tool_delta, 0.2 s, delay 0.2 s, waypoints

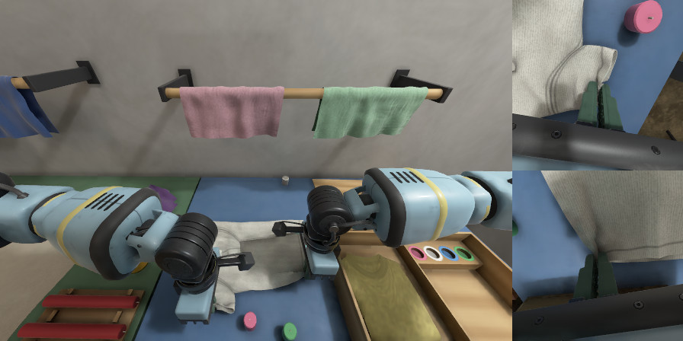R 130 458 178, -1 99 -12, 2 12 99, 4. L -100 453 113, 1 99 -11, -1 -11 -99, 4. Base. Head 0 38. Camera 481, 0 61 79, 100 0 0

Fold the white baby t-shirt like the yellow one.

R500502497508499500496 L496488486491499500502 B500500500 E500500
